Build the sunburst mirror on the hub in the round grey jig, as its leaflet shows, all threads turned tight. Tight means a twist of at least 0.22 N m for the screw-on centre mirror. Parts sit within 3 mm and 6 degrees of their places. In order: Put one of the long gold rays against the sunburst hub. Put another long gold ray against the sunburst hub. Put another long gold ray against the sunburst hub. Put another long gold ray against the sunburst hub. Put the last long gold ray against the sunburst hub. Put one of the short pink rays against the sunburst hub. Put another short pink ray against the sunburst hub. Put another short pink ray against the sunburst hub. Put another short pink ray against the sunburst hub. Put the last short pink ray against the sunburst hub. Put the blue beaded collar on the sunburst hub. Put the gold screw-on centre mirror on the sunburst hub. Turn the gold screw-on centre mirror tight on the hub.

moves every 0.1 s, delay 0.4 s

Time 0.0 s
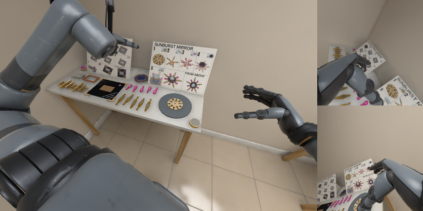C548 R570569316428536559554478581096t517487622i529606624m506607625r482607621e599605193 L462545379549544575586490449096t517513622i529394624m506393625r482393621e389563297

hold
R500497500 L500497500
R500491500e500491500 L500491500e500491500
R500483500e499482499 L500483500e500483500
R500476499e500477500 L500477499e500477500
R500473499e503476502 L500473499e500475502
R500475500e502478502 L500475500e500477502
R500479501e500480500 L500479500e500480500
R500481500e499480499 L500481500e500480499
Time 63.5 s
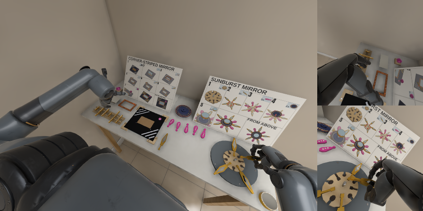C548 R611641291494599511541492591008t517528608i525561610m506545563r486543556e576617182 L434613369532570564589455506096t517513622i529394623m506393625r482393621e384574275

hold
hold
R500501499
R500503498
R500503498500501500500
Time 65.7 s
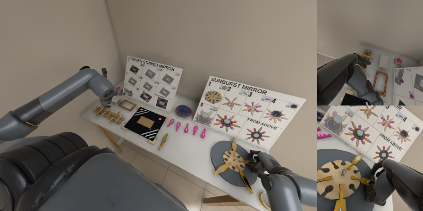C548 R613652290495599511544492589008t517528608i525561610m506545563r486543556e573618180 L434613369532570564589455506096t517513622i529394623m506393625r482393621e384574275

R484463504502495497500t500496500m500500506r500498506
R469472508504490495500m500500506r500498508
R455487511506486494500m500500506
R450495512507484494500m500500505r500500504
R449498513507483494500m500499504
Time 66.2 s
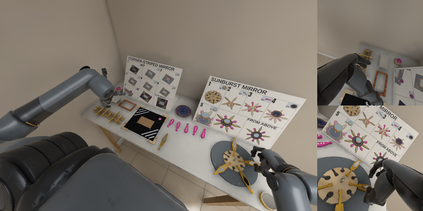C548 R610639291498599513541489591019t517521608i526569610m506544567r487541560e575617180 L434613369532570564589455506096t517513622i529394623m506393625r482393621e384574275

R449499514506483495500
R448499514505483496500t500501500m500500501r500500501
R449499514503483498500m500500501
R448499514502483499500e501504512
R449500514502483499500e502505516
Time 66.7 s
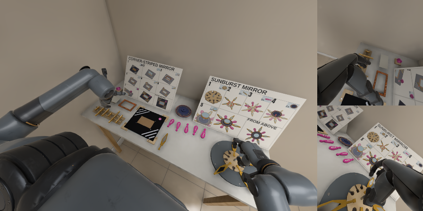C548 R587635297503597524514476596019t517521608i526571610m506544574r487540566e572617177 L434613369532570564589455506096t517513622i529394623m506393625r482393621e384574275

R449501514501483500500e505505521
R449501514499483500500e508506527
R449501515497483500500e508505533
R450501515496483500500e506505539
R451502515494482500500e504504544
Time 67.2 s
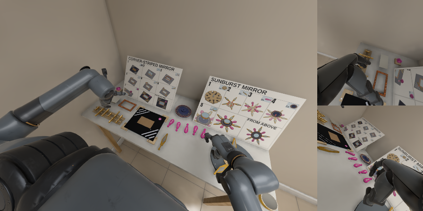C548 R558635305499596529482471594019t517522608i526571610m506544575r487540567e571619182 L434613369531570564589455506096t517513622i529394623m506393625r482393621e384574275

R451502516493482500500
R451502516492483500500
R451503516490484500500
R453506515489484500500
R464517511491487500500
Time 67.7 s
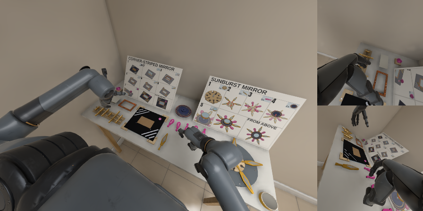C548 R530636313492598520452478585019t517522608i526571610m506544575r487540567e575622201 L434613369531570564589455506096t517513622i529394623m506393625r482393621e384574275

R477528508494492500500e497495521
R490530504497496501500e506495509
R498524501e507497501
R501513500
hold
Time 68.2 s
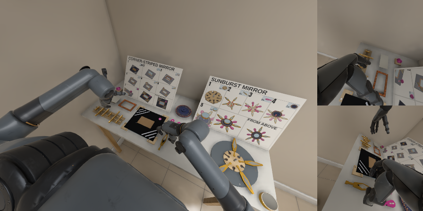C548 R506643320490600500429493570019t517522608i526571610m506544575r487540567e572620229 L435613369532571564589455506096t517513622i529394623m506393625r482393621e384574275

R501501500
hold
R501500500
hold
R500501500
